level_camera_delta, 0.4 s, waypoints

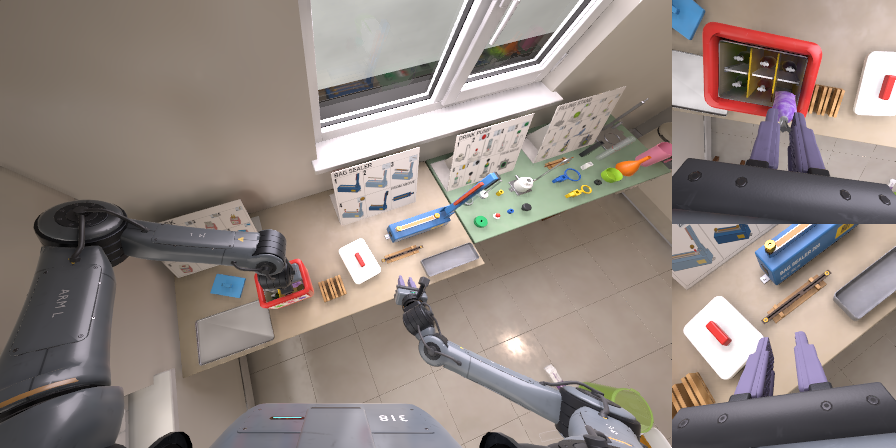R 260 865 107, 11 77 63, 99 0 -17, 26. L -155 753 98, -4 100 6, 94 2 33, 15. Base. Head 0 69. Camera 1073, 0 93 36, 100 0 0

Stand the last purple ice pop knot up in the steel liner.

R500500500 L501598499500500500496 B500500500
